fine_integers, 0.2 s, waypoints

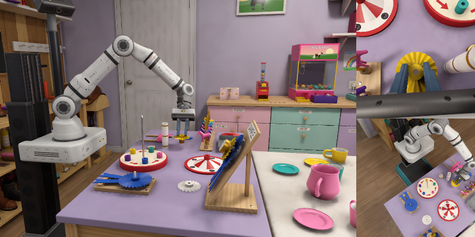R 619 52 73, 1 -55 -83, -100 -1 0, 25. Camera 813 -1141 415, -17 96 -22, 98 17 -1
61887,5198,7347,19039,-18783,5719,2521

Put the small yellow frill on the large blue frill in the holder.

63098,3153,13016,19409,-18479,5834,2140
